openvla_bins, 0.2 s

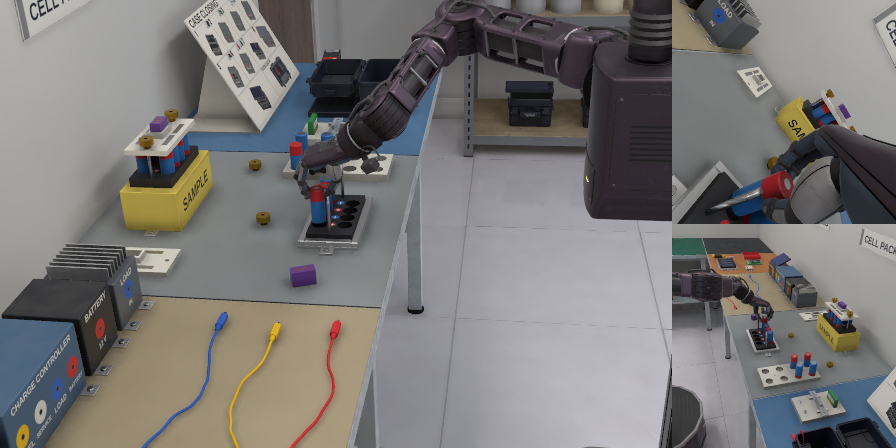R -34 -56 1611, -10 74 66, -98 -19 7, 19, tips 12 22 104, 20 54 106, 5 54 105, -9 35 47, -18 35 43. Base. Camera 1562, -5 -89 -46

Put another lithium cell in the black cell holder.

128 129 128 128 128 128 14 128 128 128 128 128 128 128 128 128 128 128 128 128 128 128 128 128 128
